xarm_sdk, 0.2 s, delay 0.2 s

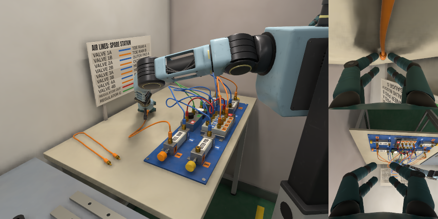R 397 -229 462, 32 56 -77, -87 50 0, 26, tips 19 -21 131, 19 21 131, -19 21 131, -19 -21 131. L 580 524 27, 79 -5 -61, 6 100 0, 18, tips 18 17 131, 19 -17 131, -19 -17 131, -19 17 131. Base. Camera -508 477 495, 91 -4 -40, -5 -100 -2
right.set_servo_cartesian([397.3, -229.0, 461.6, 179.7, 39.9, -120.0])
right.set_gripper_position(199)
right.move_thumb(18.7, -20.9, 130.7)
right.move_index(18.6, 21.4, 130.7)
right.move_middle(-18.6, 20.8, 130.7)
right.move_ring(-18.6, -21.0, 130.5)
left.set_servo_cartesian([579.9, 523.7, 27.3, -180.0, 52.1, 176.4])
left.set_gripper_position(137)
left.move_thumb(18.4, 17.0, 131.2)
left.move_index(18.6, -17.2, 130.8)
left.move_middle(-18.6, -16.7, 130.7)
left.move_ring(-18.6, 17.0, 130.8)
base.move(0.0, 0.0, 0.0)

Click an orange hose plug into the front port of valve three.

right.set_servo_cartesian([397.4, -229.2, 461.5, 179.7, 39.9, -120.1])
right.set_gripper_position(201)
right.move_index(18.6, 21.2, 130.6)
right.move_middle(-18.6, 20.0, 130.5)
right.move_ring(-18.6, -21.1, 130.5)
left.set_servo_cartesian([579.9, 523.0, 24.9, -179.8, 52.0, 176.6])
left.set_gripper_position(0)
left.move_thumb(18.3, 10.2, 131.1)
left.move_index(18.6, -11.7, 130.9)
left.move_middle(-18.6, -11.3, 130.6)
left.move_ring(-18.6, 10.5, 130.7)
